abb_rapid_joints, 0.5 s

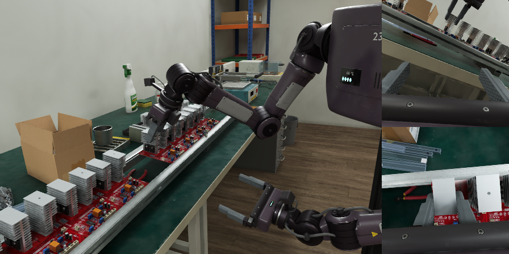R joints 21 17 -2 105 -12 -104 -126, 576 -334 123, 37 -34 -87, -69 -72 -1, 31. L joints -9 13 -43 88 -8 27 -159, 406 -126 -3, 60 -78 17, -78 -53 34, 110. Torso joints 631. Camera 745 524 428, -31 -90 -31, -94 34 -4
T_ROB_R: MoveAbsJ [21.2,17.2,-2.4,105.2,-12.1,-103.8,-125.6], vmax, fine, tool0;
T_ROB_R: g_MoveTo 30.6;
T_ROB_L: MoveAbsJ [-8.5,12.6,-43.3,88.0,-8.0,27.3,-159.2], vmax, fine, tool0;
T_ROB_L: g_MoveTo 110.0;
Set_torso [630.7];

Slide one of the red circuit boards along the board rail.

T_ROB_R: MoveAbsJ [17.5,17.2,1.7,108.9,-11.4,-103.9,-129.4], vmax, fine, tool0;
T_ROB_R: g_MoveTo 41.5;
T_ROB_L: MoveAbsJ [-8.5,12.5,-43.3,87.9,-8.0,27.3,-159.2], vmax, fine, tool0;
